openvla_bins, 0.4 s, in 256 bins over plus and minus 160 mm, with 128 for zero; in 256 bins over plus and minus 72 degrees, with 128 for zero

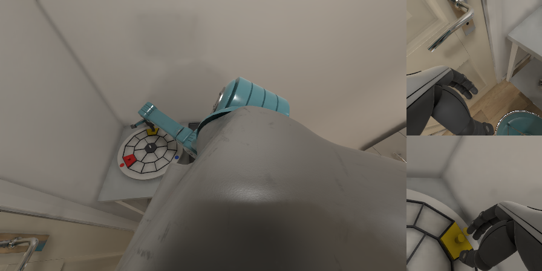R -301 -50 802, 0 62 78, -46 -70 55, 31, tips 15 23 124, 24 70 126, 7 69 125. L -297 387 331, 44 41 80, 90 -24 -37, 60, tips 15 -9 124, 21 -84 125, 4 -84 125. Base. Head -73 52. Camera 672, 0 -62 -78

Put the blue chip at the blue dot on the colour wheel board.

204 142 104 128 118 116 75 128 128 128 128 128 128 128 128 128 128 128 128 128 128 128 159 128 128 128 128 128 128 128 128 128 128 128 128 128 128
